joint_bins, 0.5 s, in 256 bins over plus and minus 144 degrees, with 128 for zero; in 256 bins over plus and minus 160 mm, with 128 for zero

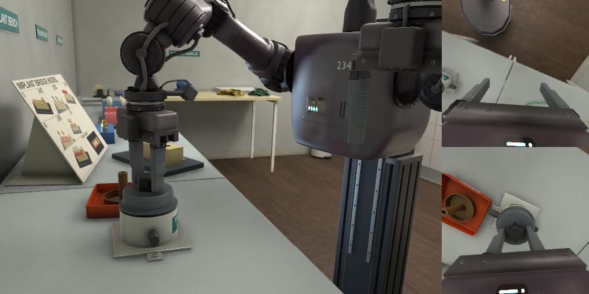R joints 118 0 -121 62 -76 39 139, 574 -18 108, 0 0 -100, -19 98 0, 46. L joints -14 142 22 100 -78 49 123, 449 352 230, 0 0 -100, 0 100 0, 110. Torso joints 625. Base. Camera 829 548 310, -57 -79 -23, -81 58 2

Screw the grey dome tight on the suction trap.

130 128 126 130 131 129 118 106 128 128 128 128 128 128 128 255 128 128 128 128
